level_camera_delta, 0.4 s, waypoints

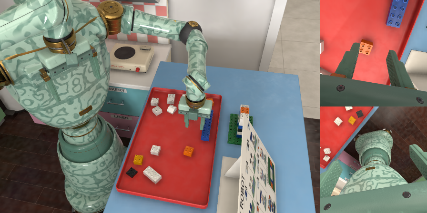R -244 491 552, 0 100 0, -74 0 -67, 110. L 78 838 688, 0 100 -1, 96 0 -27, 44. Base. Camera 964, -4 73 69, 100 6 0

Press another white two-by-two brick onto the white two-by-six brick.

R500500500 L346566470500503501500 B500500500
